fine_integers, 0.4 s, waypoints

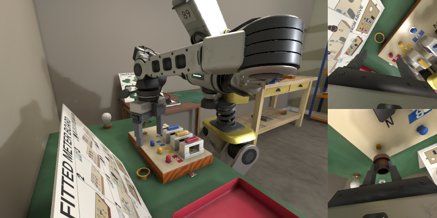R 373 -41 915, 41 -4 -91, 10 99 0, 34. L 379 210 951, 0 0 -100, -81 -59 0, 84. Base. Camera 462 669 1183, -26 -92 -29, -96 28 -2
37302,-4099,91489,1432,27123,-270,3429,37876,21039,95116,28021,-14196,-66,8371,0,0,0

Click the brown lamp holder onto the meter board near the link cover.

35509,-4182,88681,1489,27185,-300,2434,37885,20988,95138,28052,-14221,-54,8371,21,-8,-9
